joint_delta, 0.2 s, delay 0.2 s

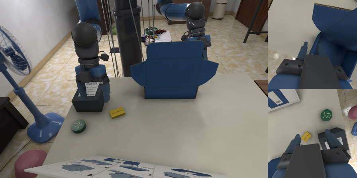R joints 2 -2 113 -5 -96 25, 469 -253 931, 24 -10 -96, -47 -88 -3, 88. L joints 1 -22 126 2 -74 -3, 407 213 931, 50 -3 -86, -4 -100 1, 34. Torso joints 769. Base. Camera 918 -175 1323, -75 12 -65, 23 97 -8

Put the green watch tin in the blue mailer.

R500499501500500500500 L500499501500500500500 B507496506
